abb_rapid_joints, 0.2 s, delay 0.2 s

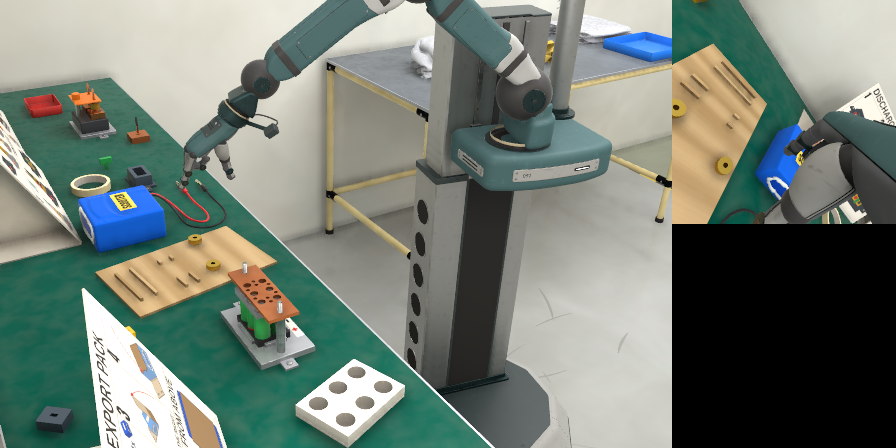R joints 98 39 88 13 -23, -36 -662 140, -25 -5 -97, 18 -98 1, 64, tips 15 -9 124, 16 97 126, 7 44 75. Torso joints 657. Base. Camera 1331 -845 776, -83 28 -48, 32 95 1
MoveAbsJ [98.3,39.1,88.3,12.9,-23.4], vmax, fine, tool0;
g_MoveTo 64.1;
Set_thumb [15.5,-8.7,124.1];
Set_index [15.5,97.1,126.3];
Set_middle [6.5,43.6,74.5];
Set_torso [656.6];
Set_base [0.0,0.0,0.0];

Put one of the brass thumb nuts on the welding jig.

MoveAbsJ [90.9,43.8,90.4,4.1,-31.2], vmax, fine, tool0;
g_MoveTo 47.8;
Set_thumb [15.5,5.5,123.7];
Set_index [15.6,90.7,124.9];
Set_middle [6.5,43.7,74.6];
Set_base [-0.2,0.0,0.0];
